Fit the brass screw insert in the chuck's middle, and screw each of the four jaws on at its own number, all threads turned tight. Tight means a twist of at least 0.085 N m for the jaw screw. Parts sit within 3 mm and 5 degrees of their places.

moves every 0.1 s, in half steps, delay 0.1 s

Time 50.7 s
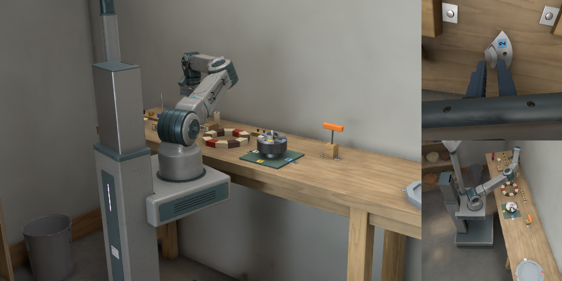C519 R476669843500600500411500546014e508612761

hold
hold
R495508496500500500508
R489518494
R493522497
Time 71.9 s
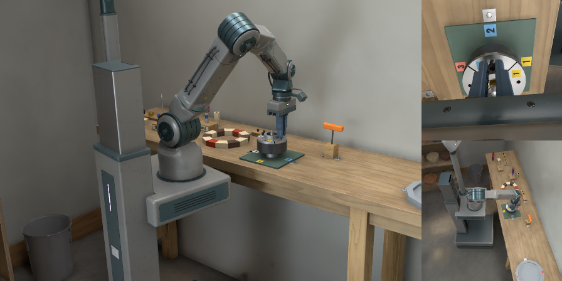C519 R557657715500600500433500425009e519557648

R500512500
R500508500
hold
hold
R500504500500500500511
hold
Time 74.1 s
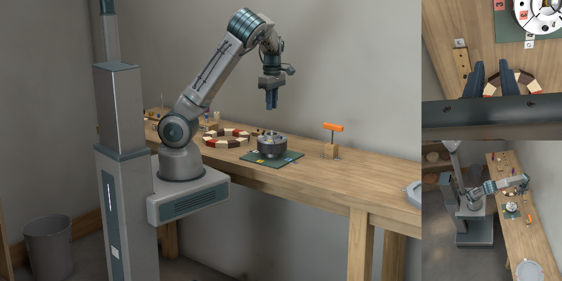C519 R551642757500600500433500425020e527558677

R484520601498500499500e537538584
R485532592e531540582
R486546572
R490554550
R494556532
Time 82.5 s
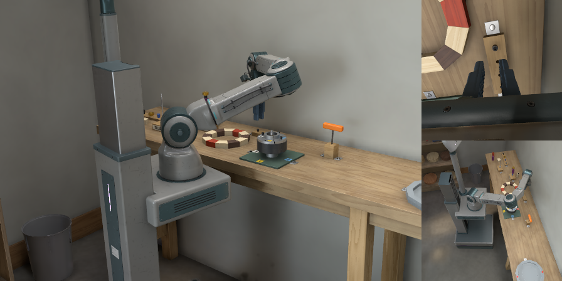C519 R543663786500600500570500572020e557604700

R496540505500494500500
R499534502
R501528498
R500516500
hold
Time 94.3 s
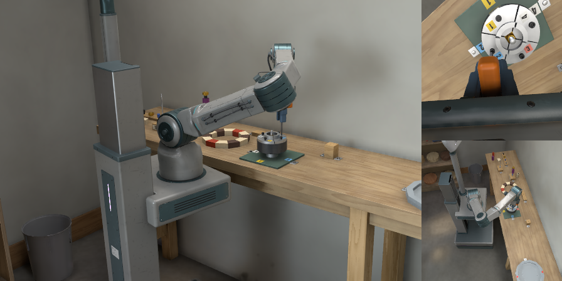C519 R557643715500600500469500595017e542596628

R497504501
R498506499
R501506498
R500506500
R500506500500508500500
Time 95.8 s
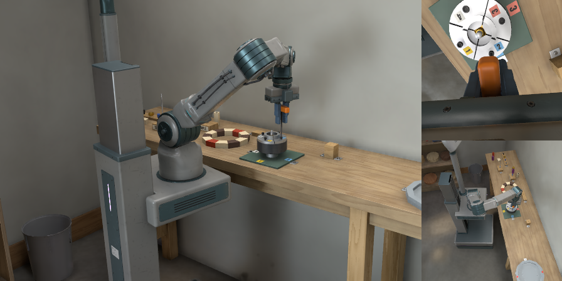C519 R557645716499600500597501522017e526569635

R501500498498610499500
R501500498498610499500
R501500498496610499500
R501500496497610501500
R500500496497610501500
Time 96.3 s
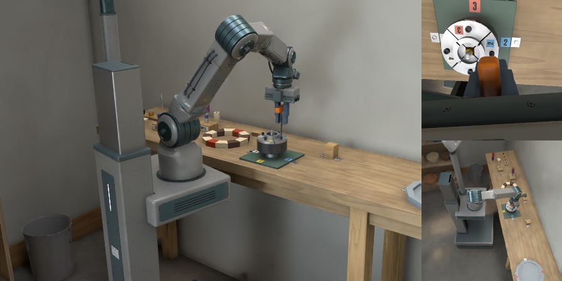C519 R558645715500600501570500428017e513554646

R500500496497610501500e466472539
R499500497496610500500e485488518
R499500497497610501500e498498506
R499500497497610501500e503502497
R498500499497610501500e504504495
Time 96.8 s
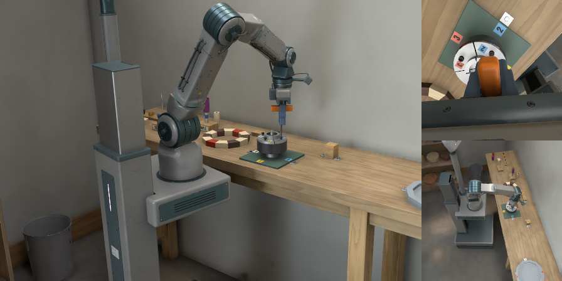C519 R558645715500600501475501403017e508551651

R498500499497610501500e503502497
R498498499499610502500e500500500
R498500499499610502500e497498501
R498500499497604501500e497498503
R497498501497566501500
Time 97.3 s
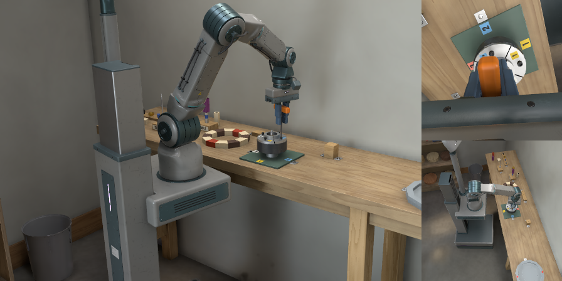C519 R557645714500600500405500470017e508550651

hold
hold
hold
R498490499502500501500
R498484499502492501500
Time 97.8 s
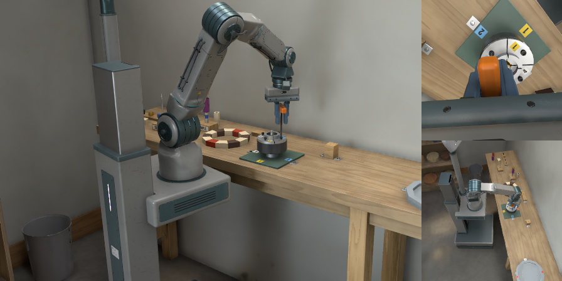C519 R557645714500600500401500489017e507550652

R500486500500454500500e519516471
R504496501500414500500e544536452
R504500500502394501500
R502500501503392499500
R501500503503392499500e554554454
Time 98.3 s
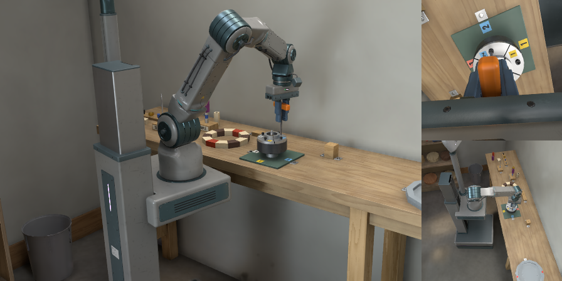C519 R557643715500600500434500425017e516559641

R501502503501390498500
R502502501501390498500
R499500502502390501500e552564470
R499500504502390501500
R501502503500390500500e548564482
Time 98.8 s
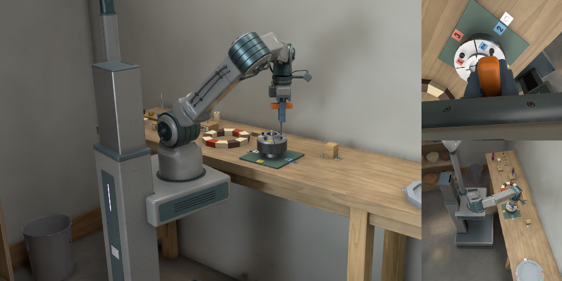C519 R557643715500600500519500402017e530575632

R499500502501390498500
R499500502502390501500e542562490
R497500501502390501500
R497500501500390500500e537560497
R497500501500390500500
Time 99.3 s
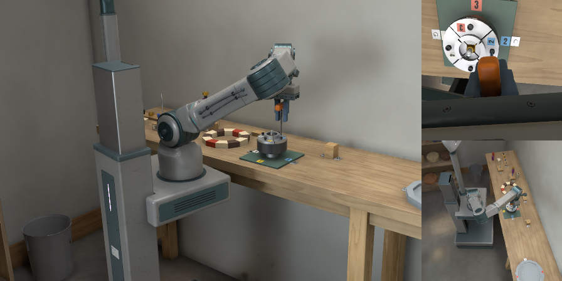C519 R557643715500600500597500475017e540591629

R497502501502390501500e533560502
R498502499502390501500
R498502499500390500500e512524502
R498500499501390498500e500500500
R496500499503390499500e496496499
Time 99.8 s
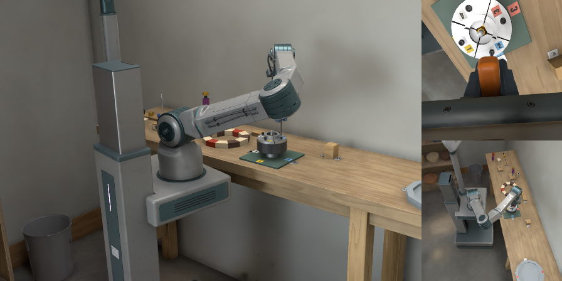C519 R557643715500600500579500562017e545601629

R499500497502390501500e497496497
R499502497500390500500e496496499
R500500500500390500500e502504501
R501502498502388501500e500502500
R501502498502388501500e501504498
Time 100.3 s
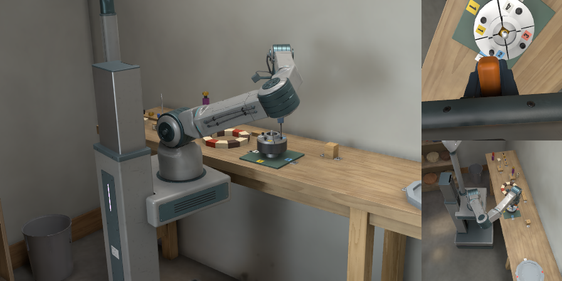C519 R556643715500600500478500598017e545601629

R499500497500398500500e499498497
R500500500500436500500
R500500500500476500500
hold
hold
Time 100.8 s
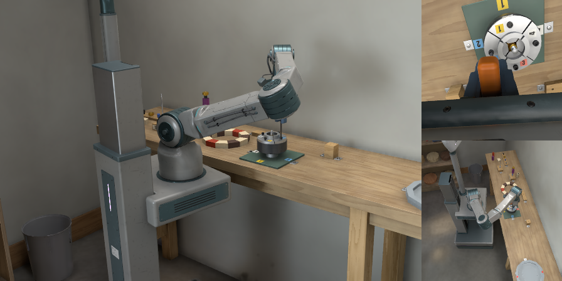C519 R556644715500600500435500576017e545601629

R502500501
R503502499
R503504499
R500506500
R499506502
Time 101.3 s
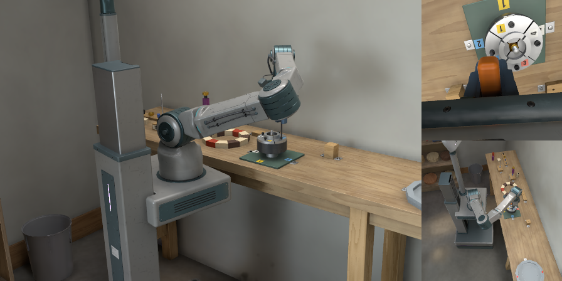C519 R557644714500600500435500576017e545602629

R500508500501506498500
R500506500501544498500
R499504502500586500500
R501504503497608501500
R501504503497612501500
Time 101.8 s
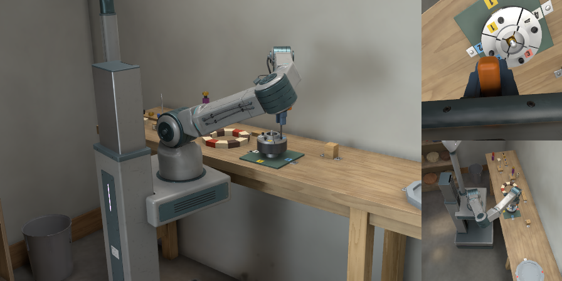C519 R557645715500600500491500600017e541594628

R499504502498612499500
R500504500498612499500
R502502501500612500500e464446510
R502502501500612500500
R502502501498612499500
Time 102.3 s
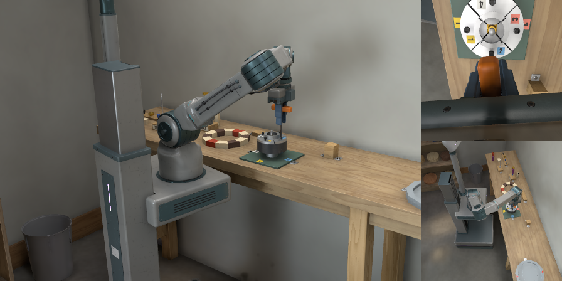C519 R557645715500600500574500567017e532578631

R502502501498610499500
R502502501497610501500
R503502499499610502500
R503502499498610499500
R501502498498610499500
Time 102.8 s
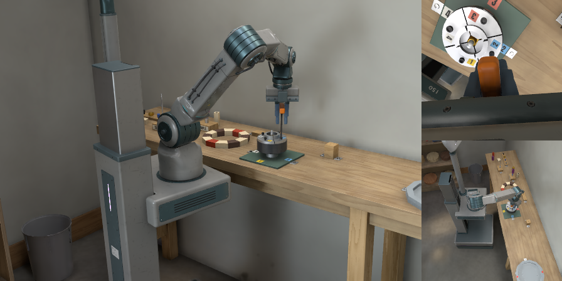C519 R557645716500600501596500472017e520562640

R501502498497610501500
R501502496497610501500
R501502496496610500500e460460549
R501502498496610500500e478478530
R499502497497610501500e491492512
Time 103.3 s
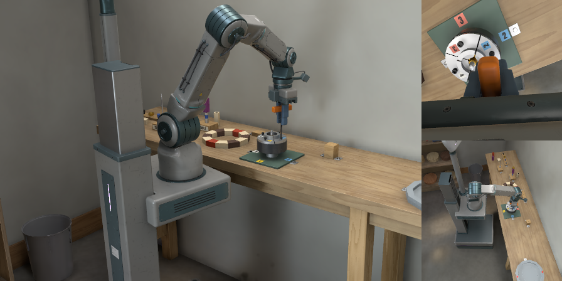C519 R558645715500600500516500401017e509551651

R499502497497610501500e497498501
R499502497497610501500e500500500
R499502497497610501500e500500500
R498502499497610501500e501500498
R498502499497610501500e500500500
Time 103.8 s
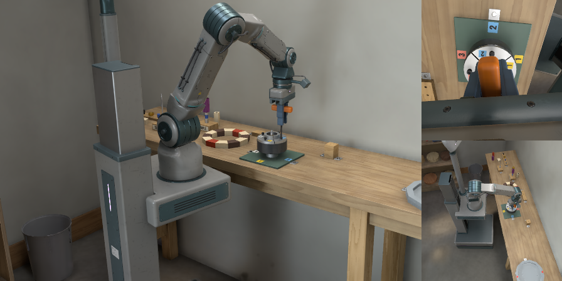C519 R558645715500600500431500428017e508550652

R498502499500610500500e498500499
R498502499500602500500e497498501
R498500499500564500500
R499500502499524502500
hold
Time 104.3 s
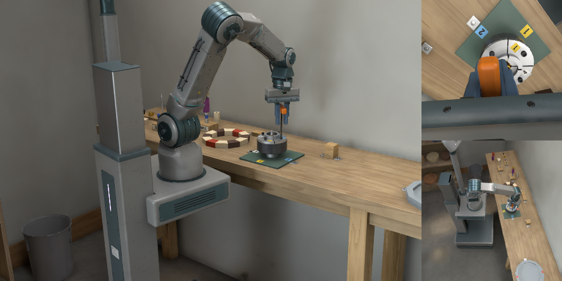C519 R557646714500600500401500489017e507549653

R500500500500500500500
hold
hold
R500492500
R500482500500492500500e500502489
